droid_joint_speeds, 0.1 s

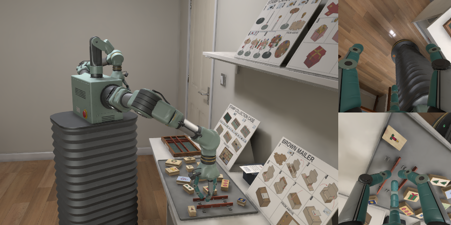R joints 51 109 -86 89 -93 66 72, 179 -694 875, 0 0 -100, 41 91 0, 19, tips 0 -17 147, 15 9 147, -15 9 147. L joints 110 73 -78 133 -116 137 -27, 303 329 1114, 0 0 -100, 76 -65 0, 142, tips 0 82 147, 71 -41 147, -71 -41 147. Torso joints 376. Base. Camera -599 -1502 1507, 57 78 -25, 81 -58 2

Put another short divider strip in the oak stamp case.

[0.00, 0.00, 0.00, -0.03, 0.02, 0.00, -0.04, 0.87, 0.000, 0.000, 0.000, 0.000, 0.000, 0.000, 0.000, 0.000, 0.000, 0.00, 0.00, 0.00, 0.00, 0.00, 0.00, 0.00, 0.00, 0.000, 0.000, 0.000, 0.000, 0.000, 0.000, 0.000, 0.000, 0.000, 0.000, 0.000, 0.000, 0.00]
